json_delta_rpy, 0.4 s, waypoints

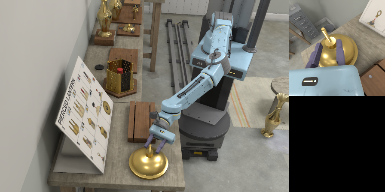R 935 -34 80, 96 -9 -27, -9 -100 1, 39. Base. Camera 1686 245 986, -71 -30 -63, -43 90 6

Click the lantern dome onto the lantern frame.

{"arm": {"position": {"x": 11.7, "y": 2.2, "z": -10.0}, "rotation": {"roll": 0.0, "pitch": 0.0, "yaw": 0.1}}, "base": {"forward": -0.1, "left": -0.1, "turn_left": 0.0}}
